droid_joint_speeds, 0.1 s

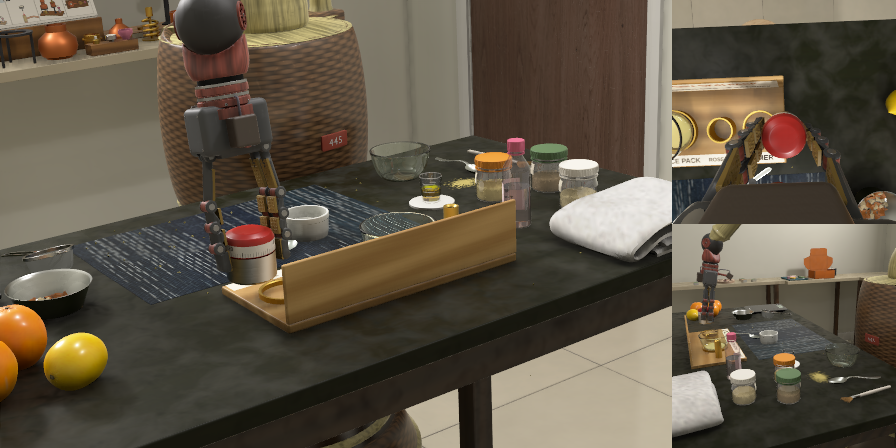R joints 44 54 11 68 9 39 -41, 616 -520 86, 17 -4 -98, -16 -99 1, 60. Torso joints 254. Camera 1656 -1291 540, -71 63 -32, 68 73 -6

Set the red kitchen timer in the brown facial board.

[-0.15, -0.09, 0.12, 0.18, 0.01, -0.23, 0.12, 0.61, 0.000]
